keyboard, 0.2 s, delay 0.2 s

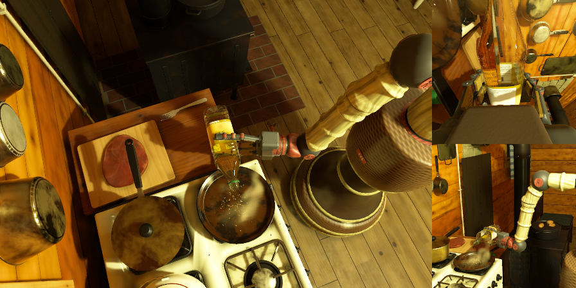R 15 943 393, -100 0 4, 0 -100 3, 74. Camera 1081, 0 92 38, 100 0 0

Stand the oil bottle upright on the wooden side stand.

> f4 k2 x3
